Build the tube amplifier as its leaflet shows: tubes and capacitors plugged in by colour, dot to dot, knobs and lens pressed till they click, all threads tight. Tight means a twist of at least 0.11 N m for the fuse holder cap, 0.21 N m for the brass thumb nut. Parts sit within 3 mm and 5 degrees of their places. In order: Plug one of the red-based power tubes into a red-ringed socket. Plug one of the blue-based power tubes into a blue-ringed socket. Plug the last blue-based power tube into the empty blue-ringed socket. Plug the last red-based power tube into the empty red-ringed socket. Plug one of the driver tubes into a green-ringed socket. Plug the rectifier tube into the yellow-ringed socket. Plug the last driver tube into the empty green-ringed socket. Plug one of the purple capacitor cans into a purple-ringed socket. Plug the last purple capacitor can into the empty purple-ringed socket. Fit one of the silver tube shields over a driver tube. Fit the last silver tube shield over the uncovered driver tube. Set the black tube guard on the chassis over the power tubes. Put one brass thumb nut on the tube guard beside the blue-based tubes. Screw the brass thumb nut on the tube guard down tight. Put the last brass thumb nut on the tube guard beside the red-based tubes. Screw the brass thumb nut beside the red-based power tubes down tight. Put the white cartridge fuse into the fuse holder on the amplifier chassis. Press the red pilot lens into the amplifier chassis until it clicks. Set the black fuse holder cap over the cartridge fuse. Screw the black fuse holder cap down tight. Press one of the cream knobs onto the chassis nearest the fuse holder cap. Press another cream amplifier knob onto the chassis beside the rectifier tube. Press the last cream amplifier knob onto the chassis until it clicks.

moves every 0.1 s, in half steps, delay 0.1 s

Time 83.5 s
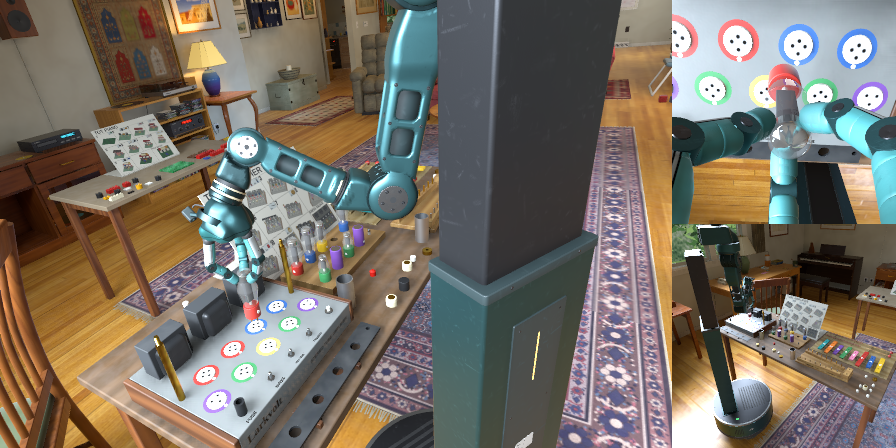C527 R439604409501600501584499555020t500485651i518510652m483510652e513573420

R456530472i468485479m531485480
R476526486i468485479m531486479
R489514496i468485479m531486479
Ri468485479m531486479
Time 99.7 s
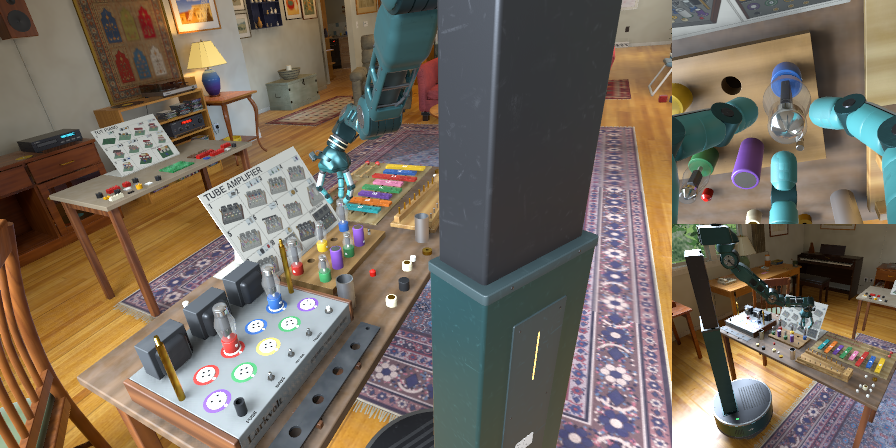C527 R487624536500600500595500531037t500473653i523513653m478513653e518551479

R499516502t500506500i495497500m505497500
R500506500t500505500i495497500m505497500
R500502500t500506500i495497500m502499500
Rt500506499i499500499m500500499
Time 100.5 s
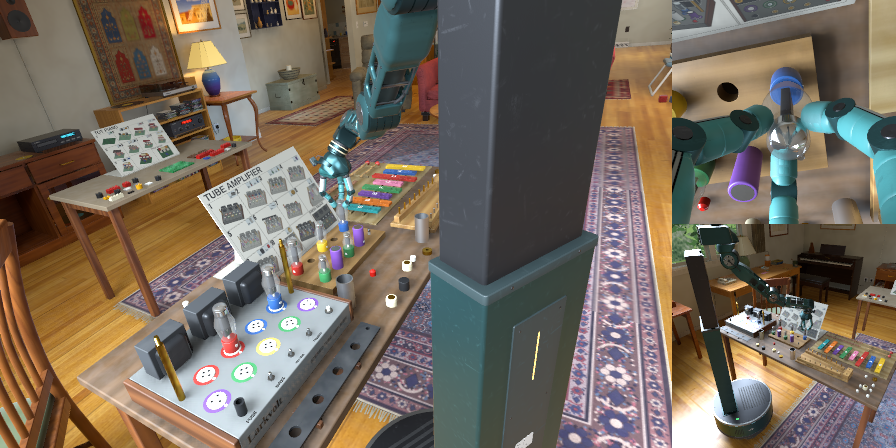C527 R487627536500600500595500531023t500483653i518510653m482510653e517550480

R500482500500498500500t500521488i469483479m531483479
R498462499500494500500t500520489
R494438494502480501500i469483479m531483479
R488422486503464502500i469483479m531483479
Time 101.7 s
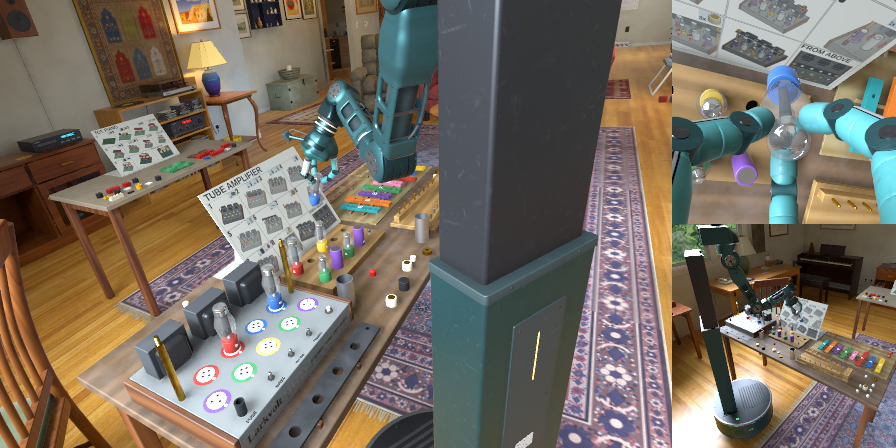C527 R473598517476587542568484572021t500484651i517510652m483510652e520569451

R462488431557448499500i468484479m532484479
R466492440556448492500i468485479m532484479
R472494446557448487500i469485480m531485480
R476494451555446482500i469485480m531485480
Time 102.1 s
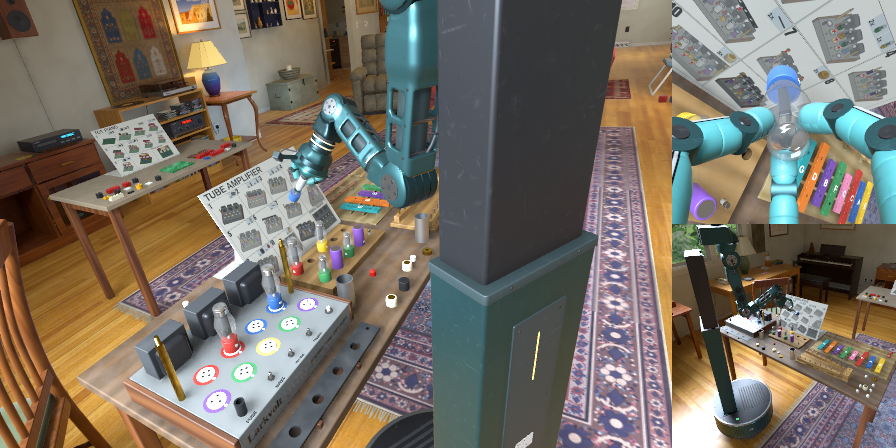C527 R464595503457565562536450578021t500484651i517510652m483510652e525574431

R477496453554448479500i468485479m532485479
R479496457552448475500t500519490i468485479m532485479
R481496461551450470500i468485479m532485479
R482496464550450467500i468486479m532485479
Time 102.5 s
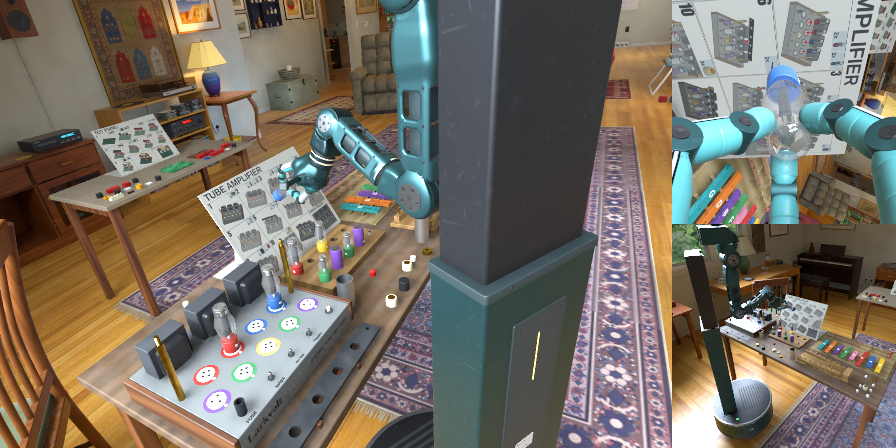C527 R459593493441548565497418558021t500484651i517510652m483510652e531575420

R484496465549450464500i468486479m532485479
R486496466547452460500i468486479m532485479
R486496466545452459500i468486479m532485479
R486494466545452457500i467486479m532486479
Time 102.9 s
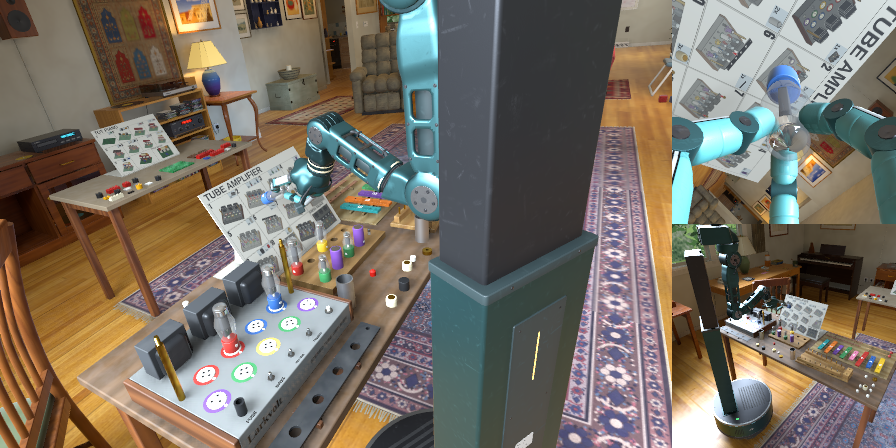C527 R455592486431544558458411517021t500484651i517510652m483510652e535575417

R486494466545454457500i467486479m533486479
R484494465543454456500i467486479m533486479
R485494463540454452500i468486480m533486479
R484492460540454449500i468487480m532486479
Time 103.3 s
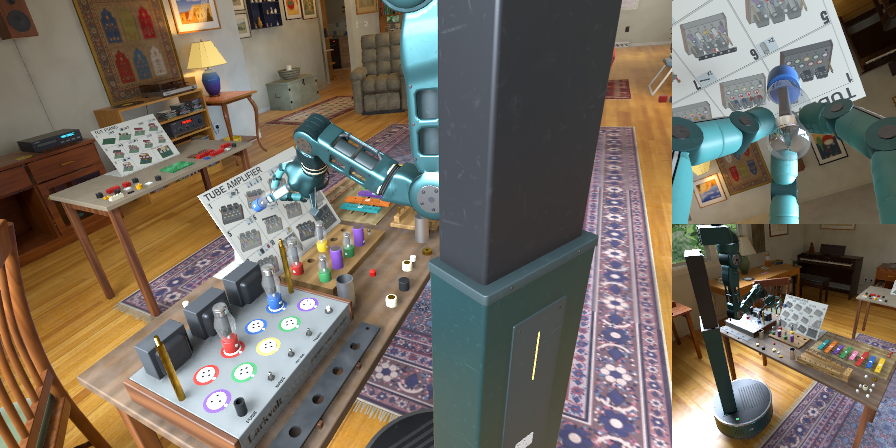C527 R452591477428551547433432471021t500484651i517510652m483510652e537575417

R482492459538456448500i468487480m532486479
R481492454535454449500i467487479m533486479
R480492448532454447500i467487479m533486479
R479490441530452446500i467487479m533486479
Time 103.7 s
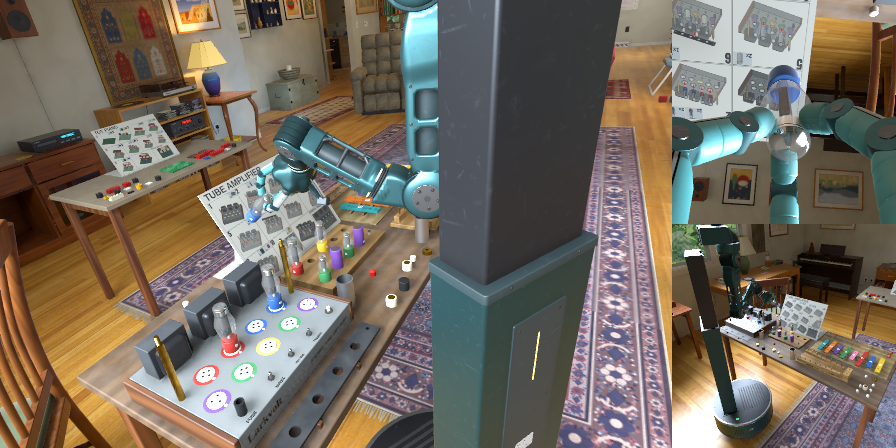C527 R448590468436566539431473433021t500484651i517510652m483510652e533575420

R476490432527450446500t500518490i468487480m533486479
R474492422522446448500i467487480m533486479
R474494410514444450500i467487479m533486479
R474500399505442452500i467487479m533486479
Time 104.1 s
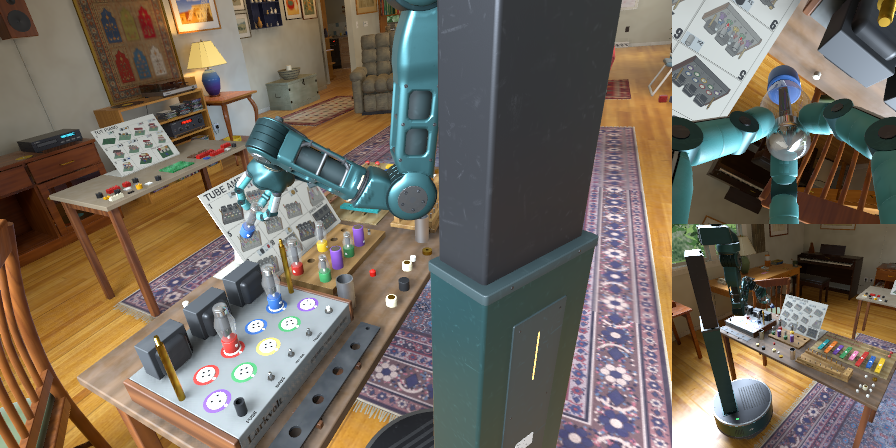C527 R444589452452582532459511409021t500484651i517510652m483510652e523575421

R474512391497440454500i467487479m533487479
R477530393489446452500i467487479m533487479
R481550403480456448500i467487479m533487479
R485566424479466450500i467487479m533487479
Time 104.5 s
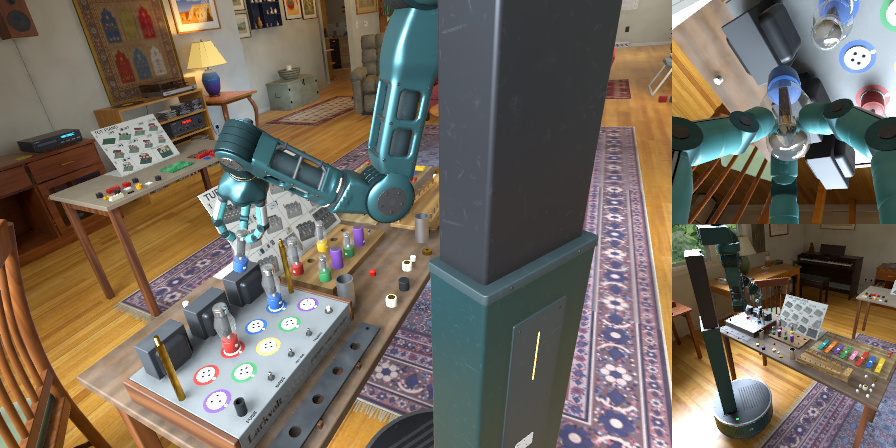C527 R439593428475596513504514401021t500484651i517510652m483510652e512573417

R490576450484472460500i467487479m533487479
R496572472489474475500i467487479m533487479
R500556488494478490500t500518491i467487479m533487479
R501534498498486499500i467487479m533487479
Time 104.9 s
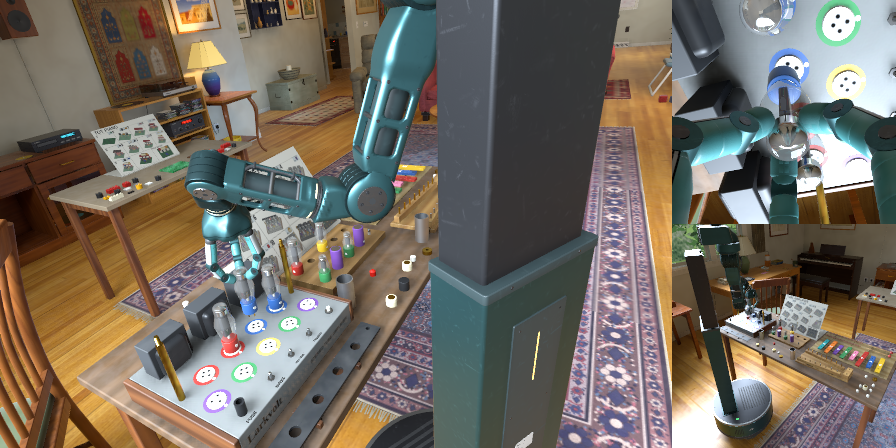C527 R438609418500600501527501404021t500484651i517510652m483510652e504570414

R502514501499494502500i467488479m533487479
R500502500i467487479m533487479
Ri467487479m533487479
Rt500517491i467488479m533487479
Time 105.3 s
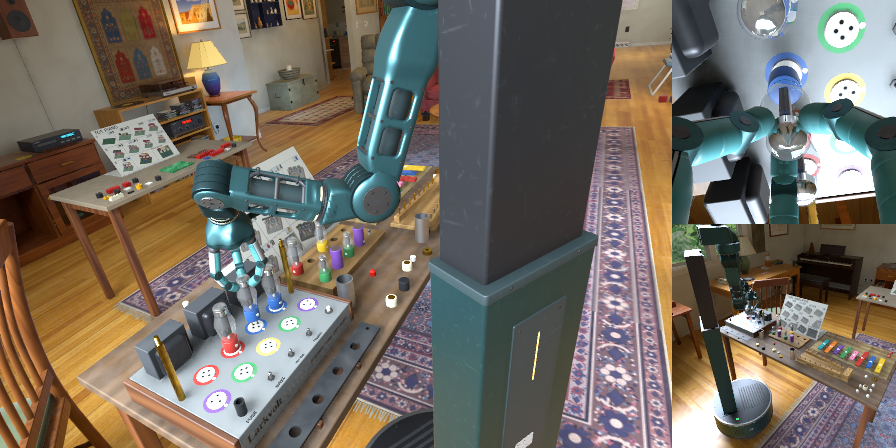C527 R438612418500600501531501405021t500484651i517510652m483510652e506571415

R500500500498500499500i467488479m533487479
R501502498i466488479m533487479
R501504498498500499500i466488479m533487479
R500508500i466488479m533487479
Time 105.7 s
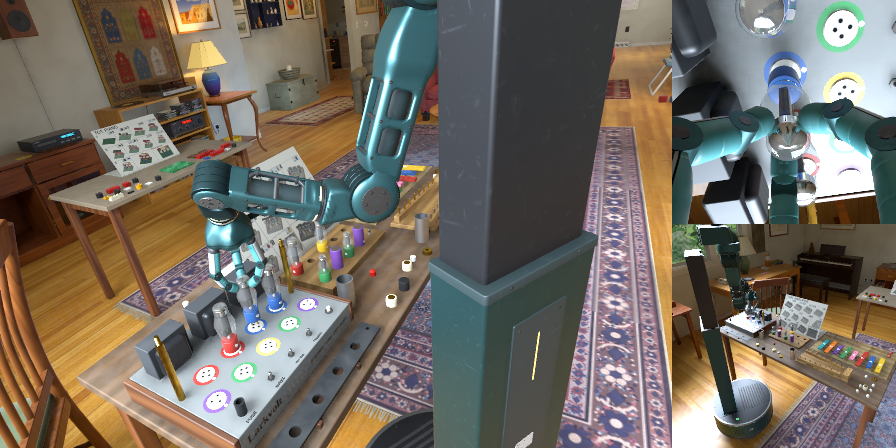C527 R438612418500600500531500405021t500484651i517510652m483510652e506571415

R499512502i467488479m533487479
R500512500i467488479m533487479
R500510500i466488479m533487479
R500510500i467488479m533487479
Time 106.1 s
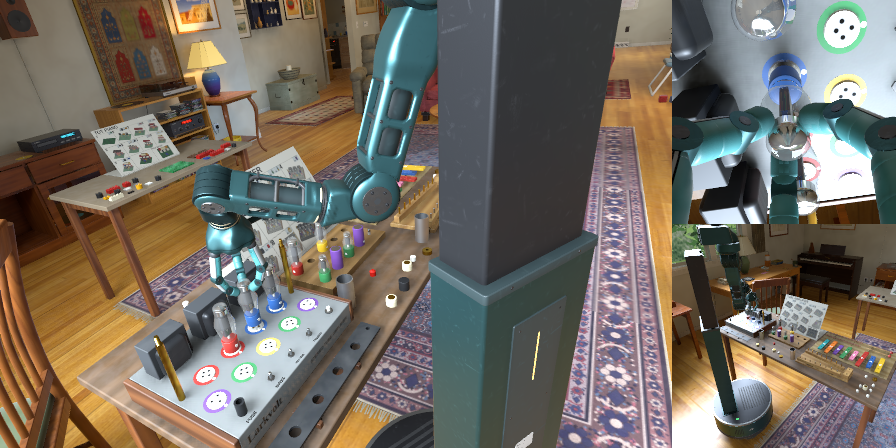C527 R438614418501600499531499405021t500484651i517510652m483510652e506571415

R502512501i467488479m533487478
R502512501i467488479m534487478
R500512500i466488479m533488479
R500514500i467489479m533488479
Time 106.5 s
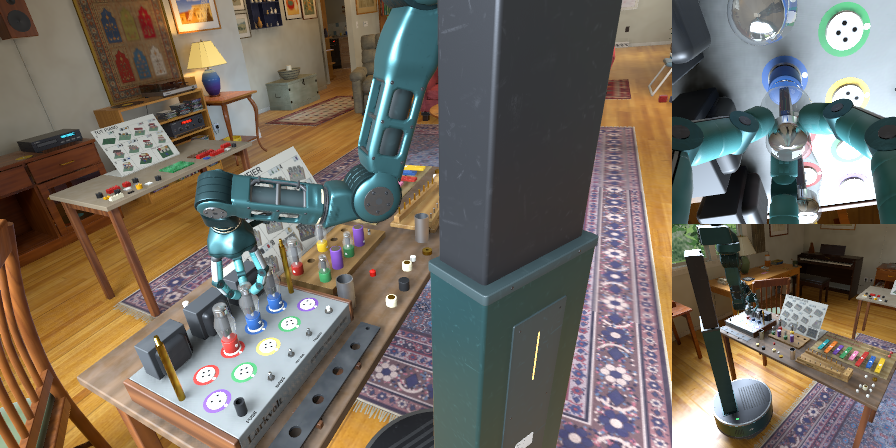C527 R438616418500600499531499405021t500484651i517510652m483510652e506571415

R500518500i467489479m533488479
R501522498t500516491i467489480m533488479
R503526499t500521488m530483480
R503528499
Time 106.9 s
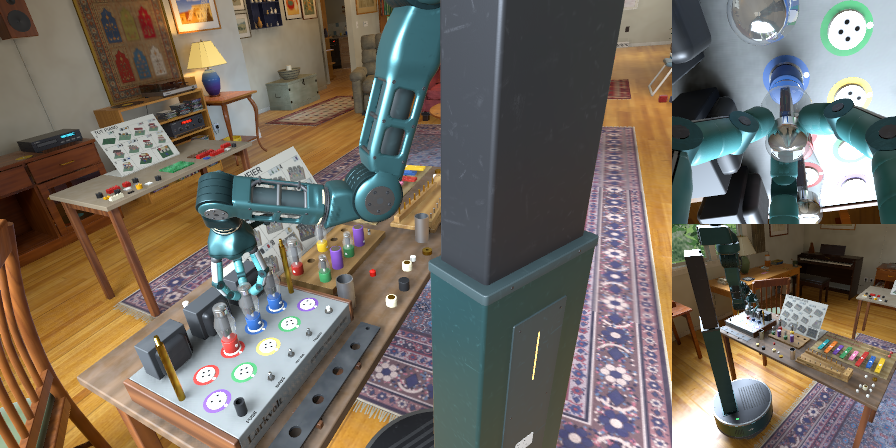C527 R438617418500600499531500405020t500484651i517510652m483510652e506571415

R498502499
hold
hold
hold
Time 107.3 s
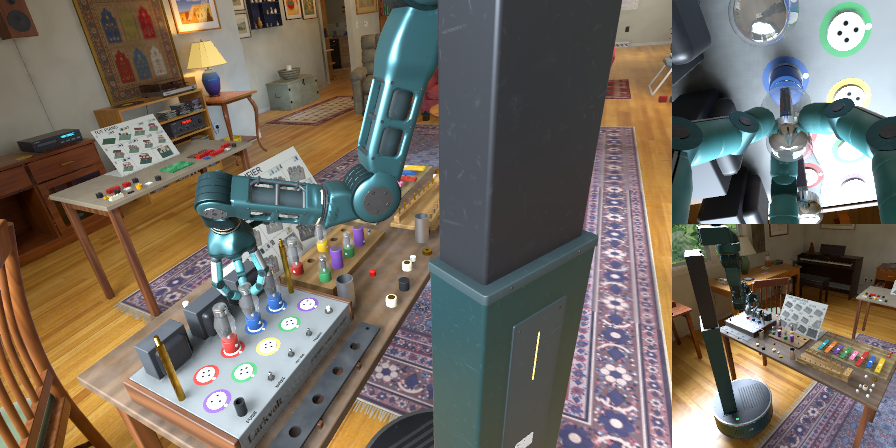C527 R438617418501600499531499405021t500484651i517510652m483510652e506571415

hold
R498504499
R501504498t500513494i481489490m519489490
R501502498t500502499i496498499m504498499
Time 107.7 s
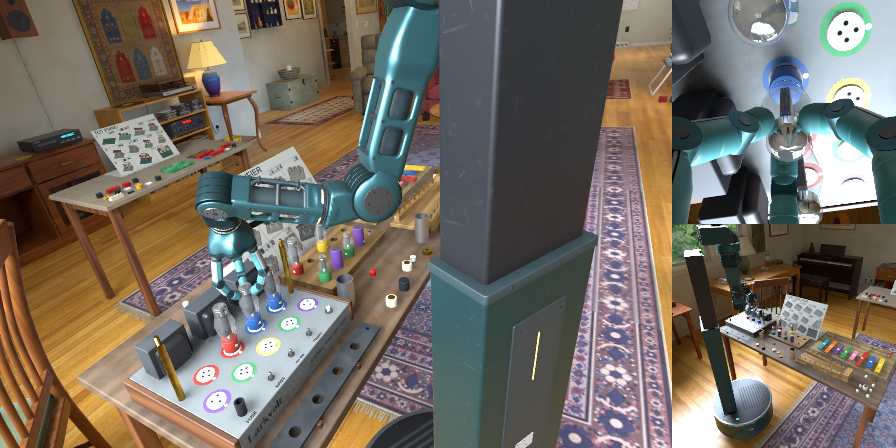C527 R438617418500600499531499405021t500484651i517510652m483510652e506571415

R501500498t500499500i501500500m499500500
R501500498t500499500i501501500m499501500
R501492498t500499499i501501499m499501499
R500476500502500501500t500498499i502501499m498501499
R496462511t500492500i506504500m494503500
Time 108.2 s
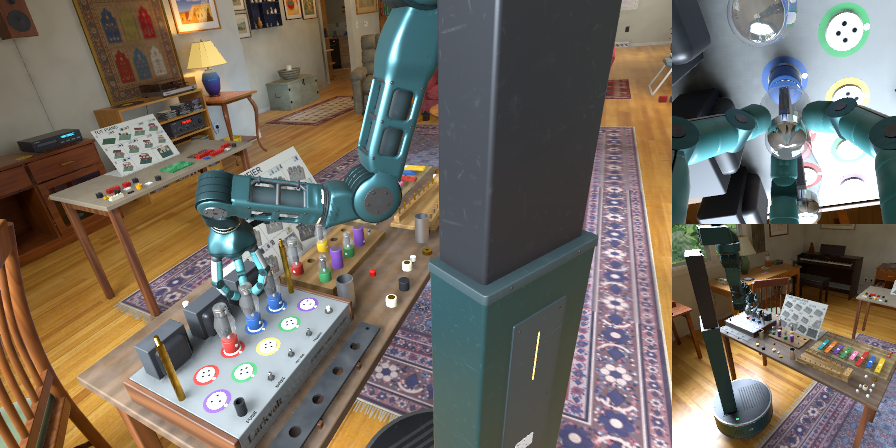C527 R438616418501600499531499405026t500481652i519511652m481511653e506571415

R490460540502502501500t500488500i508505500m493504500
R485468575500506500500t500490501i506503500
R485478603500510500500i503502500
R491486616500512500500
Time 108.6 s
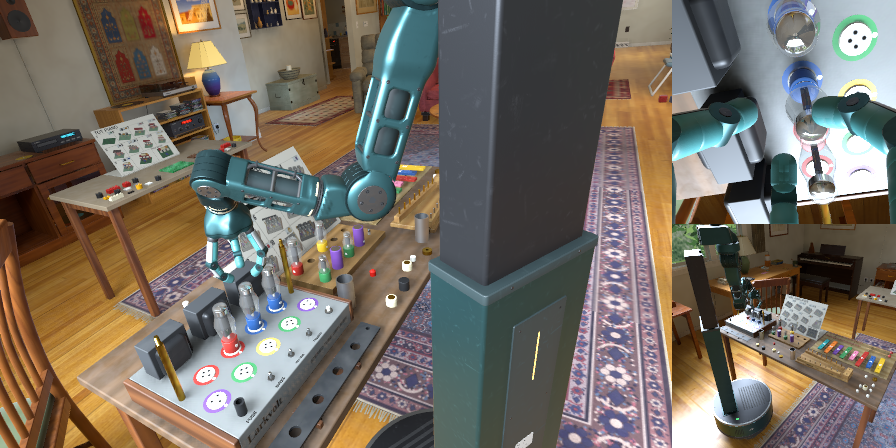C527 R436608426500600500529500404043t500470652i526515652m475515652e504571417

R504492621501514498500
R517498620503514499500
R532504617502514501500
R545510611502514501500
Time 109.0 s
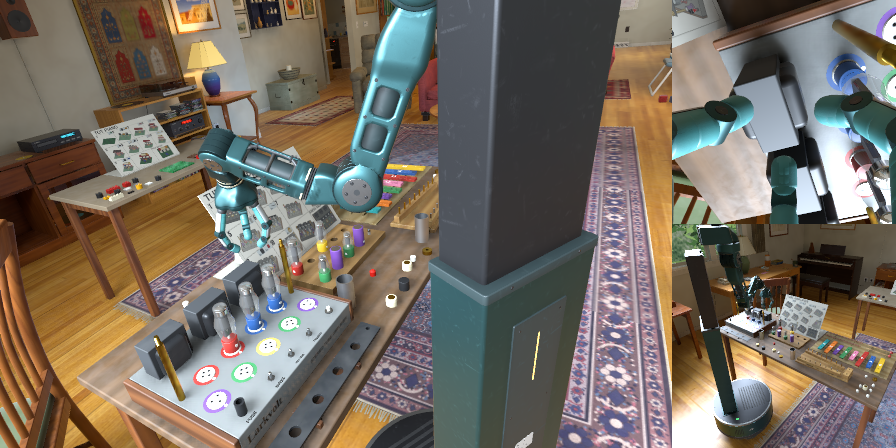C527 R436606452500600500520500402045t500469652i527515652m474515652e502570425

R557518604502514501500
R561528590502512501500
R556542571503510499500
R543548549503508499500
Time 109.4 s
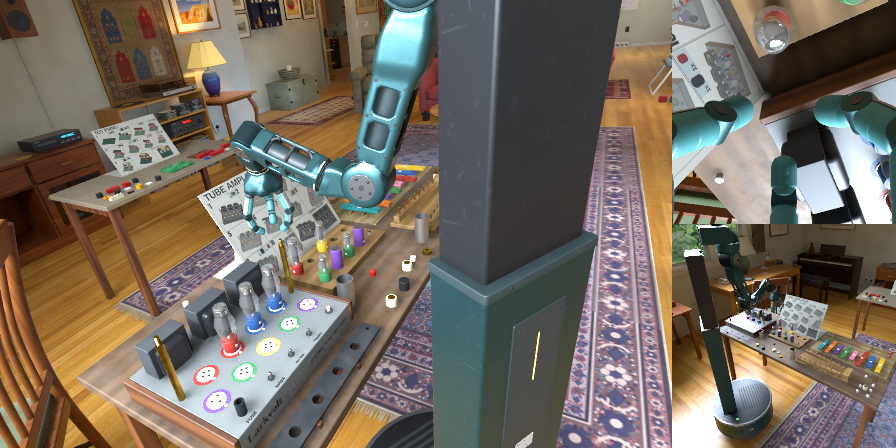C527 R448610474500600500510500400045t500469652i527515652m474515652e507571431

R527546525
R511534509500502500500
R503518502
hold
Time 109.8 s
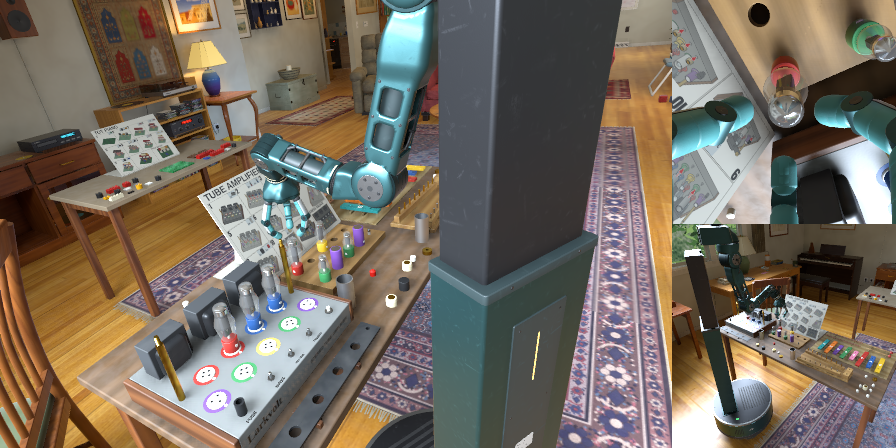C527 R454619481500600500506500400045t500469652i527515652m474515652e512572431

hold
R500514500t500501500i499500500m501500500
R500530500t500504500i497498500m503498500
R500534500
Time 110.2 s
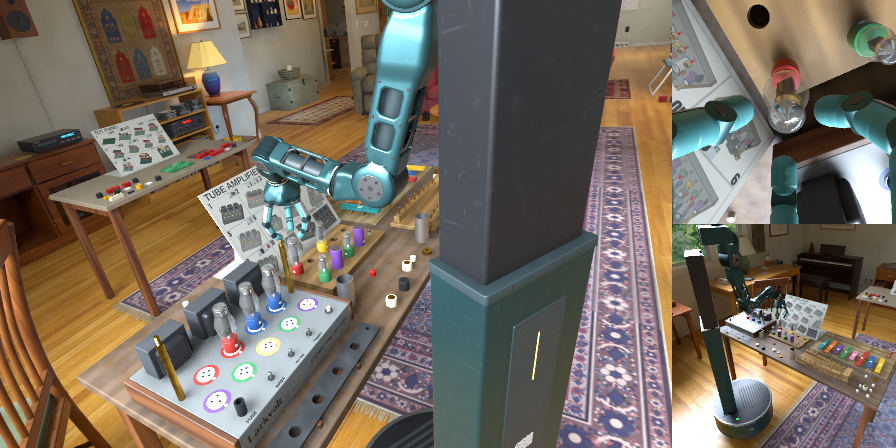C527 R454621481500600500506500400045t500469652i527515652m474515652e512572431

R500526500t500504500i497498500m503498500
R500516500502500501500t500504500i497498500m503498500
R500508500t500504500i497498500m503498500
Rt500504500i497498500m503498500
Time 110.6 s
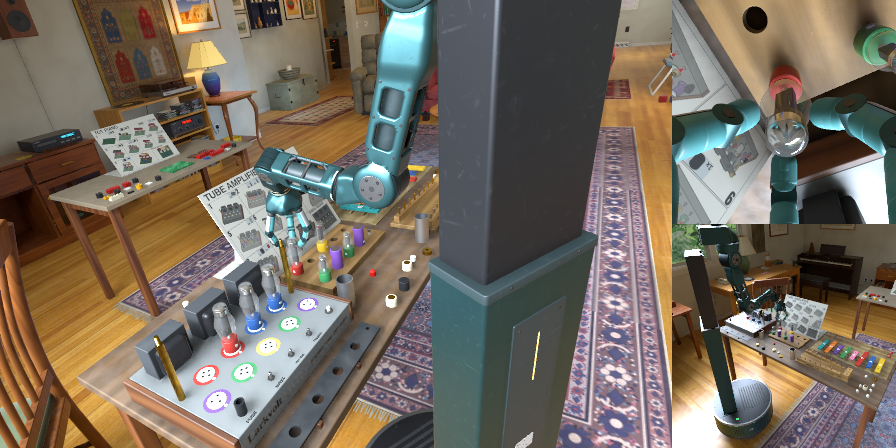C527 R454627481500600500506500400036t500474652i523513652m477513652e513572431

Rt500504500i497498500m503498500
Rt500504500i497498500m503498500
Rt500504500i497498500m504498500
Rt500504500i496498500
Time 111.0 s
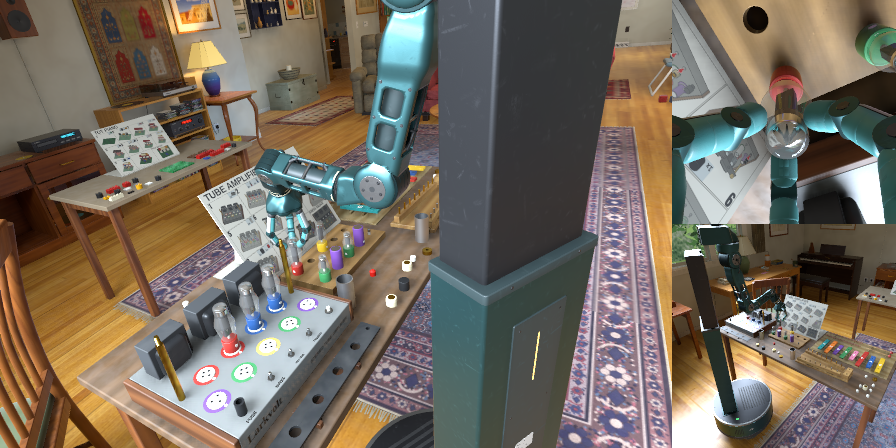C527 R454627481500600501506501400027t500479652i520511652m481511652e513572431

R500496500t500499500i500500501m500500501
R500482500t500508497i489494495m510494495
R498464499500498500500t500516491i479488487m521488487
R495440497500492500500t500523487i472484480m528484480
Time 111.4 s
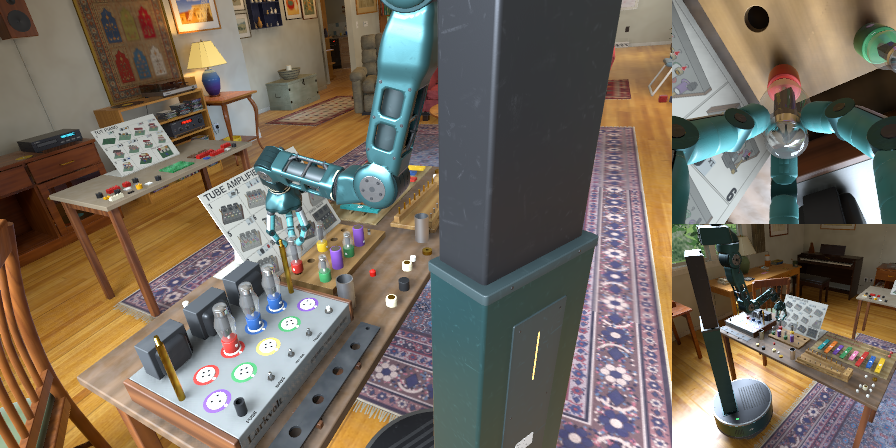C527 R454625481500600501506501400023t500481652i518510652m483510652e513572431

R490418494500484500500t500521488i473484482
R473406484500478500500m526485482
R454402472498472499500
R436412459498466499500
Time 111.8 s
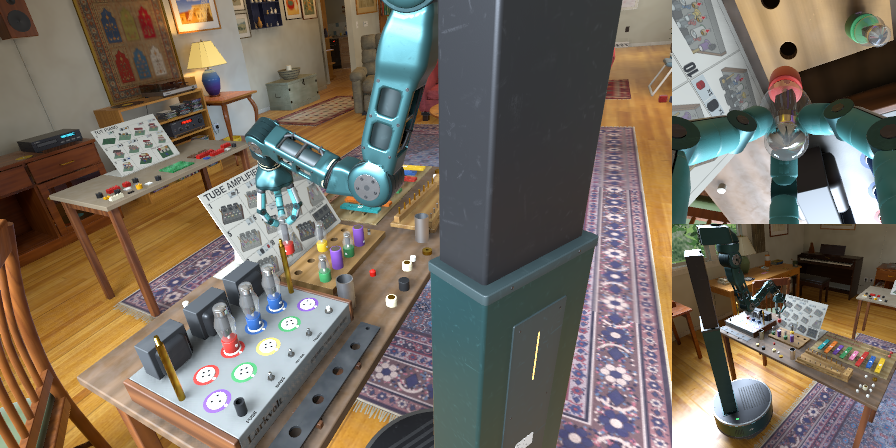C527 R450607479499600501519501402021t500483651i517510651m483510651e510572432

R423428449498464499500
R415444435500460500500
R414458425500458500500
R419474417500456500500
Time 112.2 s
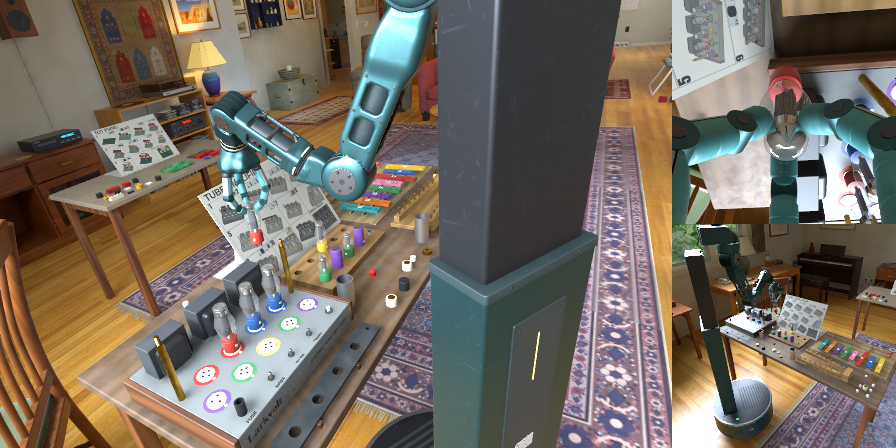C527 R433592467500600501546501411021t500483651i517510651m483510651e498568433

R424484408500454500500
R434492400499452502500
R445498393497450501500
R460500388497450501500
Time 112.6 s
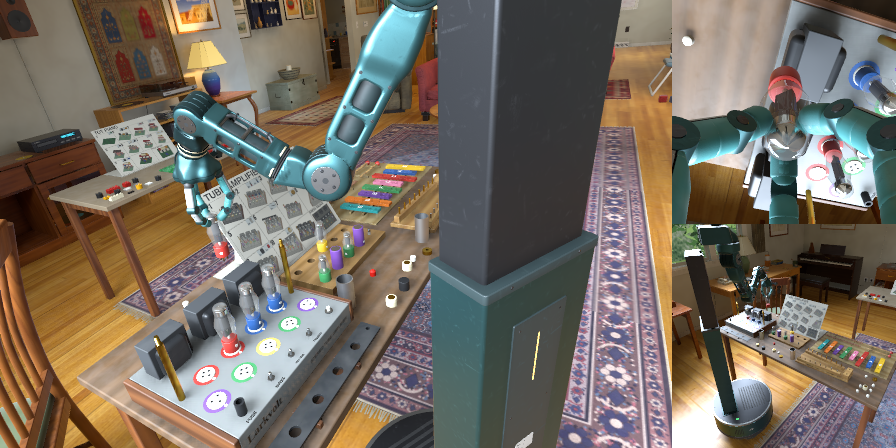C527 R418589446500600501574501433021t500483651i517510651m483510651e489564427

R469500384499450502500
R483504380499452502500
R495508380499454502500
R507516383497458501500
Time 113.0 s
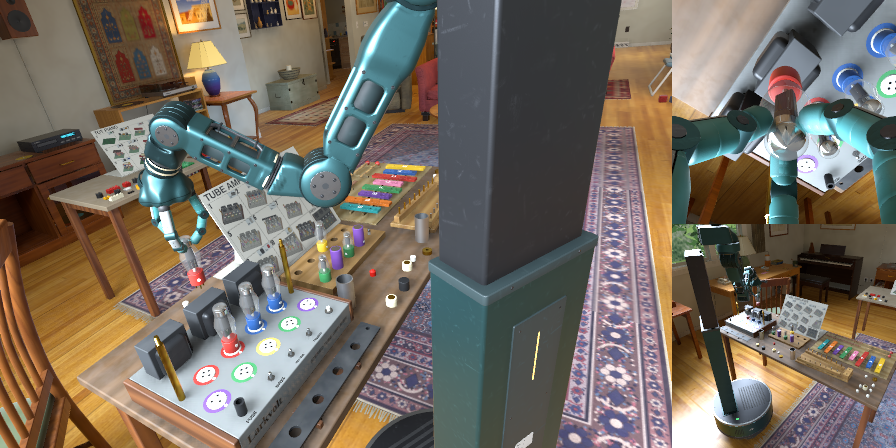C527 R412590421500600501593501464021t500483651i517510651m483510651e487563419

R518526385498462499500
R523540391500466500500
R526554402497470501500
R524562426497476501500
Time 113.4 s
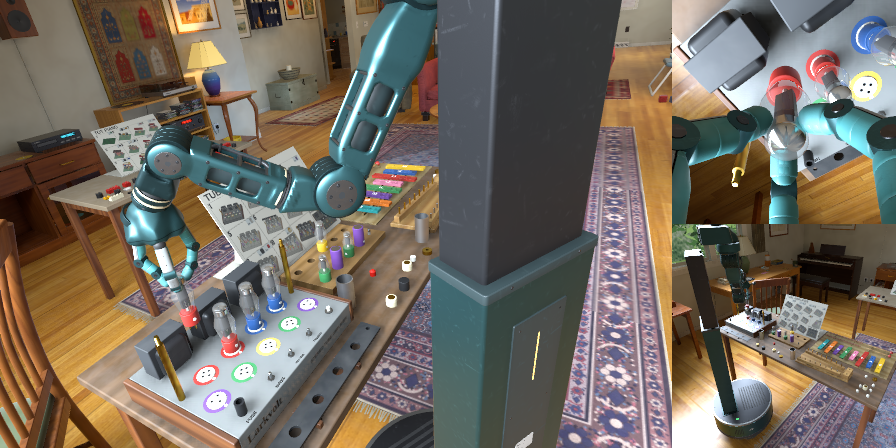C527 R416597396500600501600500491021t500483651i517510651m483510651e491565411

R518566450498480499500
R511558474499486502500
R506544490499492502500
R501522498
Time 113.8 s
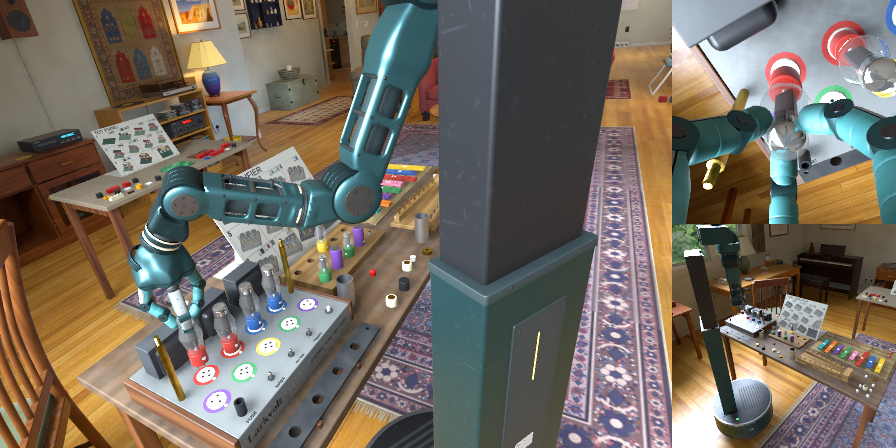C527 R419610387499600501600501504021t500483651i517510651m483510651e497567409

R500506500
hold
hold
R502500501500498500500
R503502499
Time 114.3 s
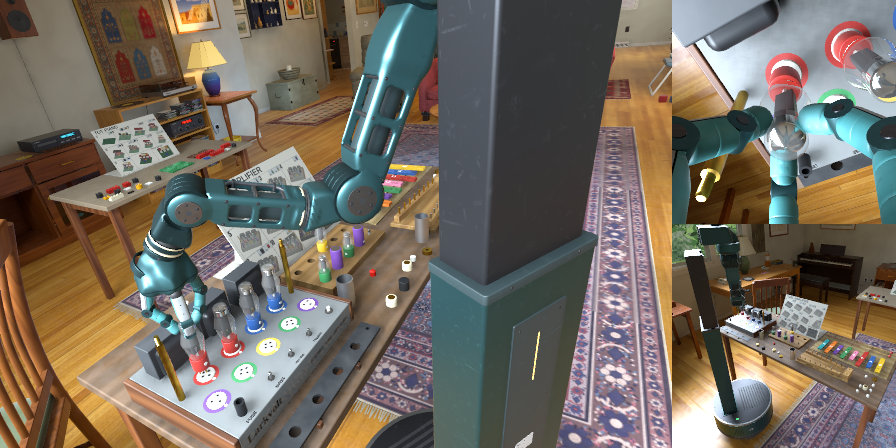C527 R419612386499600500600501505021t500483651i517510651m483510651e498568409

R503506499
R503508499
R500510500
R500512500
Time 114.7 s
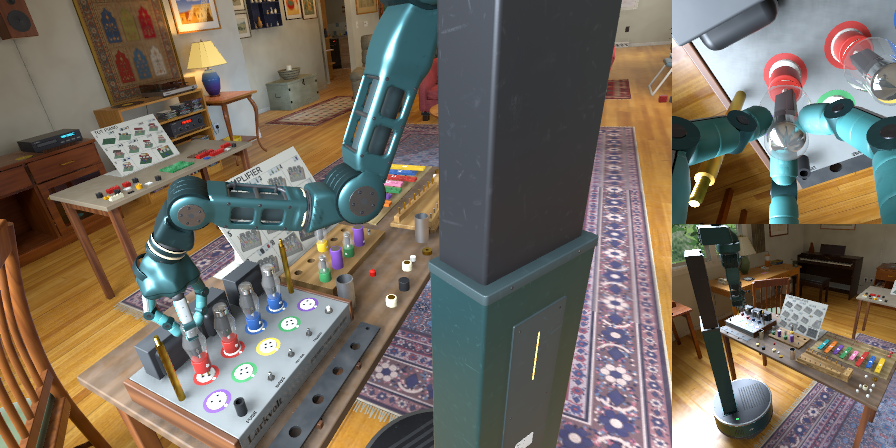C527 R420613386499600500600501506021t500483651i517510651m483510651e499568409

R500512500
R500510500
R500510500
R500510500
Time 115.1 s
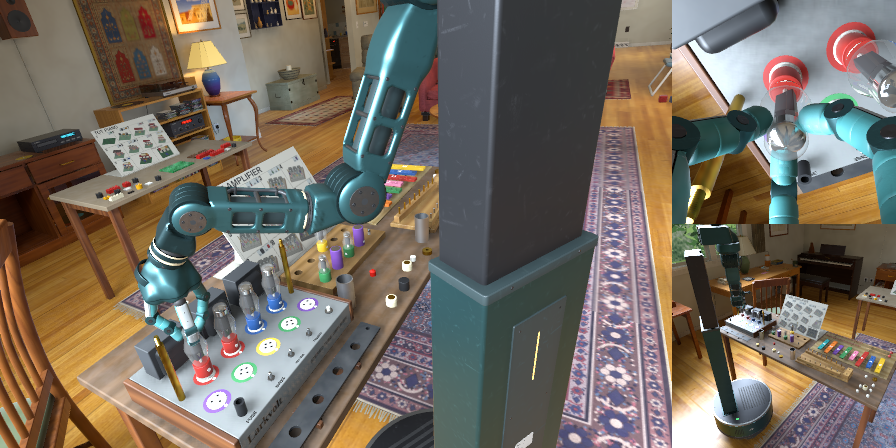C527 R419616386499600500600501506021t500483651i517510651m483510651e499568409

R500510500
R502514501
R502518501
R502522501
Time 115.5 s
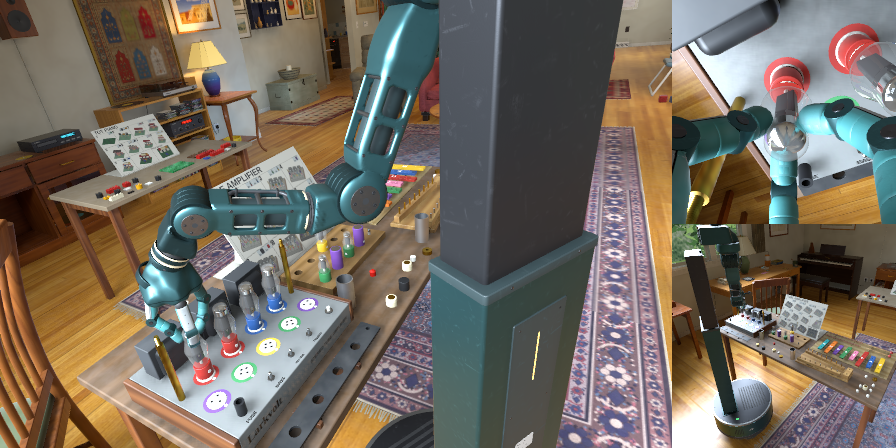C527 R419617386498600500600502506021t500483651i517510651m484509651e499568409

R502526501
R502530501
R502534501
R496502500500500500500
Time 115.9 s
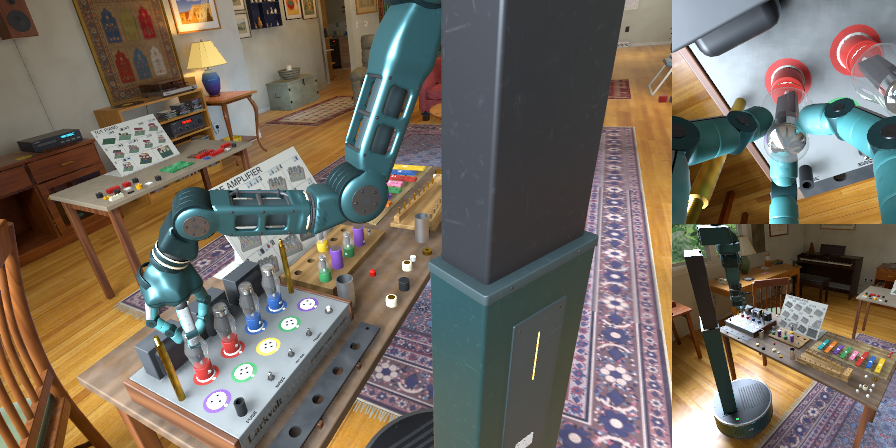C527 R419617386498600500600502506021t500483651i517510651m483510650e499568409

hold
hold
R494502499500500500500
R494504499
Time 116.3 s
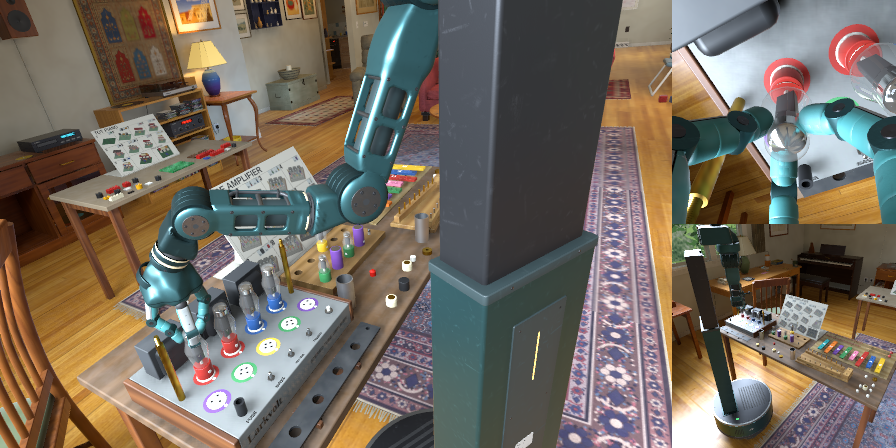C527 R419617386498600500600502506021t500483651i517510651m483510651e499568409

R494504499
Rt500510495i486492493m514492493
R494502499t500499500i499500500m501500500
R494500499i501500500m499500500
Rt500498500i501500500m499501500
R496490500t500498500i501501500m499501500
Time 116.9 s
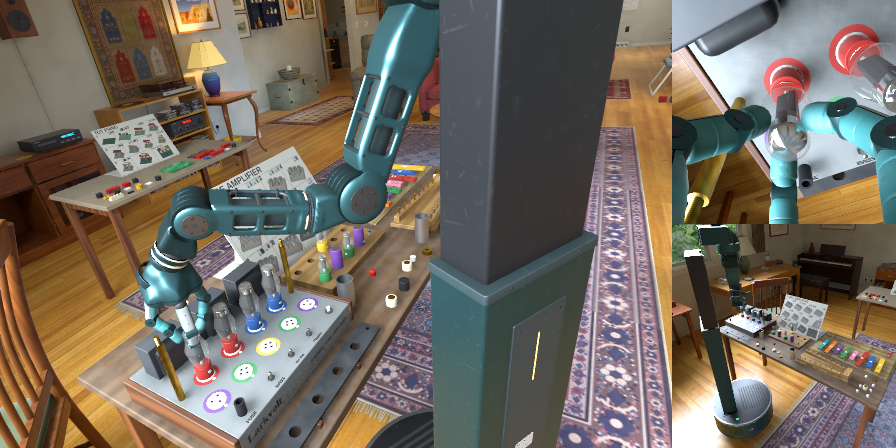C527 R419617386499600500600501506025t500481651i519511652m481511651e499568409

R497470501t500497500i501501500m499501500
R498458520500506500500t500497500i502501499m498501499
R500462554500516500500m498501499
R504474586500524500500t500497501i501501500m498501500
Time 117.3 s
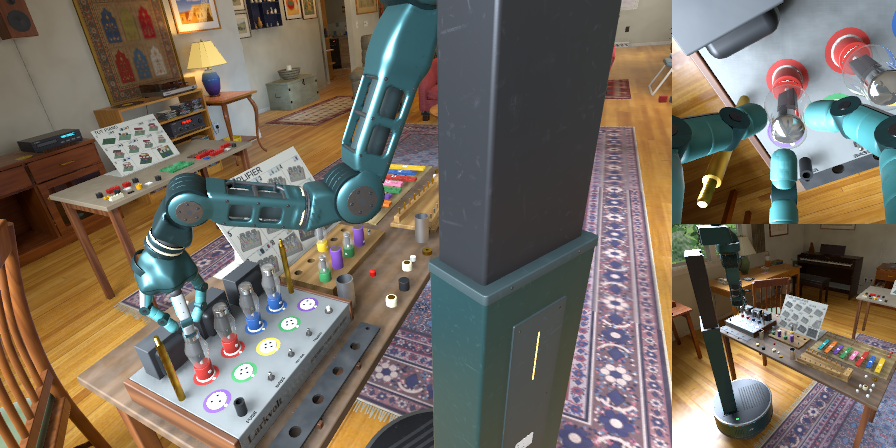C527 R418611389498600500600502503030t500478651i521512651m480512651e498568409

R507486609498532499500t500496501i501501501m498501501
R512496621500542500500t500496501i501501501
R517504624501548498500t500497501i501501501m498501501
R523510621501552498500
